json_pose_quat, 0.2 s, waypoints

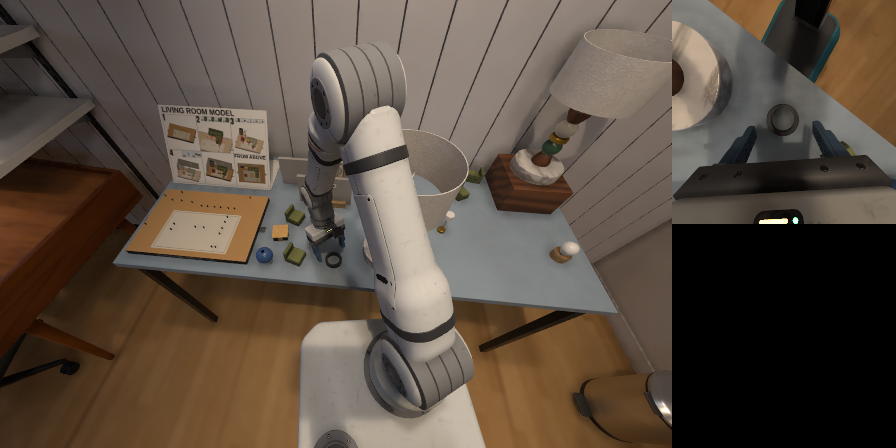R 412 140 55, -21 -14 -97, -55 84 0, 80. Base. Camera -3 146 752, 60 -3 -80, -6 -100 0
{"arm": {"position": [0.412, 0.140, 0.055], "rotation": [0.123, 0.283, -0.950, 0.036], "gripper": 0.080}, "base": [0.000, 0.000, 0.000]}

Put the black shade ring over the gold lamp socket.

{"arm": {"position": [0.408, 0.135, 0.040]}}
